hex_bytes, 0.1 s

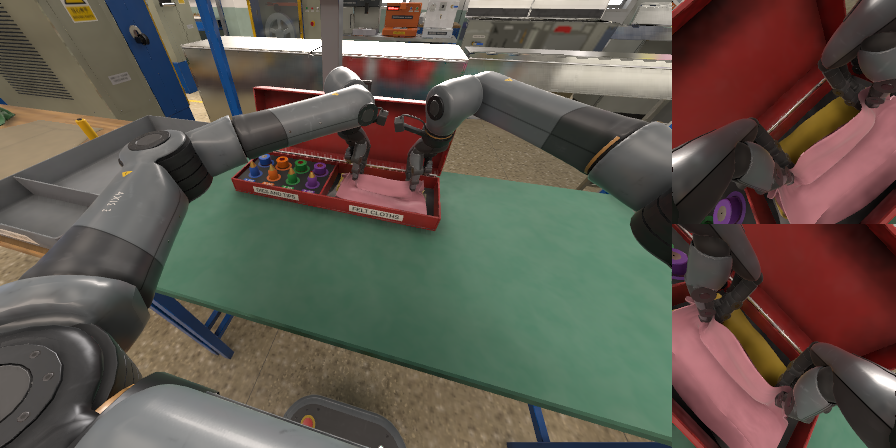R 205 357 493, -3 95 -31, 13 32 94, 0, tips 16 42 122, 24 53 124, 6 52 124, -14 43 57. L 59 356 545, -9 95 -31, -41 -32 -86, 0, tips 16 -40 124, 24 -51 125, 6 -51 124, -14 -43 57. Base. Head 14 46. Camera 420, 0 72 70, 100 0 0

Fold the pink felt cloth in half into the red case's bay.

7FB8157FD800800800CF17F473B83280D87F8128008858188007F88247FE7E97FA800800800D4A7F48E582C80D77580E80076E81980080281B800800800800800
